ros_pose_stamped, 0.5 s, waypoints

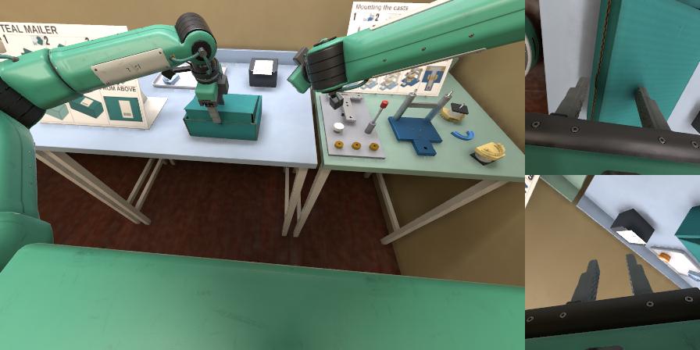R 687 -57 207, 88 13 -45, -42 63 -65, 36. L 619 184 105, 20 0 -98, 98 0 20, 63. Base. Camera 128 6 478, 57 5 -82, 8 -100 0
right_pose: {position: {x: 0.6874, y: -0.0574, z: 0.2074}, orientation: {x: -0.395, y: 0.754, z: -0.172, w: 0.496}}
right_gripper: {position: 0.0361}
left_pose: {position: {x: 0.6186, y: 0.1838, z: 0.1053}, orientation: {x: 0.703, y: 0.704, z: 0.070, w: 0.069}}
left_gripper: {position: 0.0633}
base: {forward: 0.0000, left: 0.0000, turn_left: 0.000}

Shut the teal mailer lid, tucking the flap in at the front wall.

right_pose: {position: {x: 0.6871, y: -0.0575, z: 0.2084}, orientation: {x: -0.394, y: 0.754, z: -0.172, w: 0.496}}
left_pose: {position: {x: 0.6086, y: 0.1843, z: 0.0821}, orientation: {x: 0.704, y: 0.704, z: 0.068, w: 0.067}}
left_gripper: {position: 0.0801}
base: {forward: 0.0001, left: -0.0004, turn_left: 0.000}
